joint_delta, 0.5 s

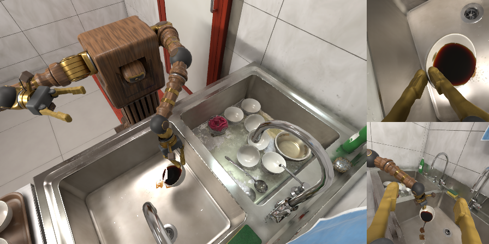R joints 127 99 85 126 -42 -38 152, 389 -299 502, 62 78 -7, 78 -63 -2, 100. L joints 105 -12 57 53 -85 -62 -119, 621 -72 184, 47 8 -88, -7 -99 -13, 4. Torso joints 201. Camera 922 -236 946, -50 31 -81, 57 82 -3

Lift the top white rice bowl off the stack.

R500501500500500500500500 L540489468537463502522496
